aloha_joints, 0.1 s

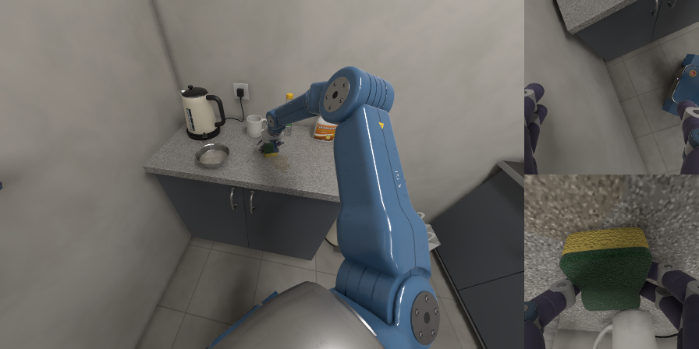R joints 134 28 77 -34 -28 -69, 693 -459 25, 43 -15 -89, 34 94 0, 51, tips 0 -35 146, 12 33 147, -12 33 146. L joints 171 7 79 10 -72 15, 567 211 358, 32 -27 -91, -91 -34 -23, 126, tips 0 75 145, 12 -74 147, -12 -74 147. Torso joints 614. Camera 144 -46 529, 58 -40 -71, -56 -83 1
[2.992, 0.117, 1.383, 0.174, -1.264, 0.254, 1.00, 0.000, 0.075, 0.145, 0.012, -0.074, 0.147, -0.012, -0.074, 0.147, 2.331, 0.484, 1.338, -0.598, -0.493, -1.199, 0.40, 0.000, -0.035, 0.146, 0.012, 0.033, 0.147, -0.012, 0.033, 0.146, 0.614]

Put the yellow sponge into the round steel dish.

[2.993, 0.117, 1.383, 0.174, -1.265, 0.254, 1.00, 0.000, 0.075, 0.145, 0.012, -0.074, 0.147, -0.012, -0.074, 0.147, 2.281, 0.474, 1.244, -0.502, -0.520, -1.290, 0.29, 0.000, -0.032, 0.145, 0.012, 0.031, 0.146, -0.012, 0.030, 0.146, 0.614]
